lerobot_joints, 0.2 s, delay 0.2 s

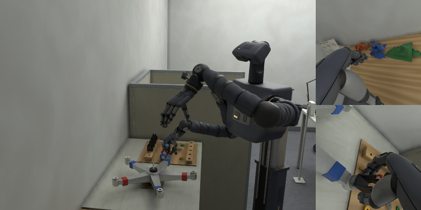R joints -31 13 29 129 -5 -80 32, 256 -489 874, -17 -14 -97, 63 -78 0, 44, tips 15 17 124, 24 76 125, 7 76 126, -10 41 63, -22 39 58. L joints 103 32 -73 103 71 -98 66, 546 95 1280, 0 0 -100, -100 0 0, 96, tips 15 12 123, 21 -106 124, 4 -106 125, -13 -107 122, -28 -104 102. Torso joints 790. Base. Camera 1134 1150 1672, -42 -87 -26, -90 43 0
{"right_j1.pos": -31.4, "right_j2.pos": 13.0, "right_j3.pos": 29.4, "right_j4.pos": 129.2, "right_j5.pos": -5.1, "right_j6.pos": -80.3, "right_j7.pos": 31.6, "right_grip.pos": 45, "right_thumb_x.pos": 14.8, "right_thumb_y.pos": 17.3, "right_thumb_z.pos": 124.3, "right_index_x.pos": 23.9, "right_index_y.pos": 75.7, "right_index_z.pos": 125.3, "right_middle_x.pos": 6.7, "right_middle_y.pos": 76.3, "right_middle_z.pos": 125.8, "right_ring_x.pos": -9.8, "right_ring_y.pos": 41.2, "right_ring_z.pos": 63.5, "right_little_x.pos": -21.7, "right_little_y.pos": 39.0, "right_little_z.pos": 57.6, "left_j1.pos": 102.9, "left_j2.pos": 32.3, "left_j3.pos": -72.8, "left_j4.pos": 103.0, "left_j5.pos": 71.0, "left_j6.pos": -97.9, "left_j7.pos": 66.3, "left_grip.pos": 100, "left_thumb_x.pos": 15.1, "left_thumb_y.pos": 12.0, "left_thumb_z.pos": 123.1, "left_index_x.pos": 21.1, "left_index_y.pos": -105.7, "left_index_z.pos": 124.2, "left_middle_x.pos": 4.0, "left_middle_y.pos": -106.2, "left_middle_z.pos": 125.3, "left_ring_x.pos": -12.5, "left_ring_y.pos": -106.9, "left_ring_z.pos": 121.5, "left_little_x.pos": -28.1, "left_little_y.pos": -104.4, "left_little_z.pos": 102.2, "t1.pos": 790.2, "forward.pos": 0.0, "left.pos": 0.0, "turn_left.pos": 0.0}

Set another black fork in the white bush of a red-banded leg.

{"right_j1.pos": -30.4, "right_j2.pos": 14.9, "right_j3.pos": 32.0, "right_j4.pos": 133.7, "right_j5.pos": -2.1, "right_j6.pos": -86.5, "right_j7.pos": 29.8, "right_grip.pos": 45, "right_thumb_x.pos": 14.6, "right_thumb_y.pos": 17.6, "right_thumb_z.pos": 124.3, "right_index_x.pos": 23.5, "right_index_y.pos": 76.1, "right_index_z.pos": 125.2, "right_middle_x.pos": 6.7, "right_middle_y.pos": 76.4, "right_middle_z.pos": 125.8, "right_ring_x.pos": -9.8, "right_ring_y.pos": 40.2, "right_ring_z.pos": 65.5, "right_little_x.pos": -21.3, "right_little_y.pos": 39.0, "right_little_z.pos": 59.7, "left_j1.pos": 102.9, "left_j2.pos": 32.2, "left_j3.pos": -72.8, "left_j4.pos": 103.0, "left_j5.pos": 71.0, "left_j6.pos": -97.9, "left_j7.pos": 66.3, "left_grip.pos": 100, "left_thumb_x.pos": 15.1, "left_thumb_y.pos": 12.0, "left_thumb_z.pos": 123.1, "left_index_x.pos": 21.1, "left_index_y.pos": -105.7, "left_index_z.pos": 124.2, "left_middle_x.pos": 4.0, "left_middle_y.pos": -106.2, "left_middle_z.pos": 125.3, "left_ring_x.pos": -12.5, "left_ring_y.pos": -106.9, "left_ring_z.pos": 121.5, "left_little_x.pos": -28.1, "left_little_y.pos": -104.4, "left_little_z.pos": 102.2, "t1.pos": 790.3, "forward.pos": 0.1, "left.pos": 0.0, "turn_left.pos": 0.0}
